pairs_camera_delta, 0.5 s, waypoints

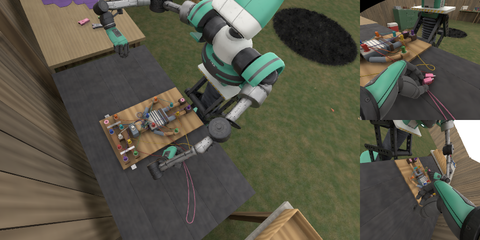R -315 -353 942, -23 60 77, 83 54 -17, 11, tips 22 31 124, 21 63 126, 5 50 120, -9 33 67, -20 34 60. L 7 200 949, 52 39 76, -1 89 -45, 9, tips 22 -30 125, 21 -64 125, 5 -45 116, -9 -33 67, -20 -34 60. Base. Camera 928, 12 -46 -88

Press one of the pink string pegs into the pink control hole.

R: position x=+0 y=+0 z=+0 grip=+1 thumb thumb_x=+0 thumb_y=+0 thumb_z=+0 index index_x=+0 index_y=+0 index_z=+0 middle middle_x=+0 middle_y=+0 middle_z=+0 ring ring_x=+0 ring_y=+0 ring_z=+0 little little_x=+1 little_y=+0 little_z=+0 | L: position x=+10 y=+3 z=+4 rotation rx=+0.0 ry=+0.0 rz=-0.1 grip=+1 thumb thumb_x=+0 thumb_y=+0 thumb_z=+0 index index_x=+0 index_y=+0 index_z=+0 middle middle_x=+0 middle_y=+0 middle_z=+0 ring ring_x=+0 ring_y=+0 ring_z=+1 little little_x=+1 little_y=+0 little_z=+0 | base forward=+0 left=+0 turn_left=+0.0
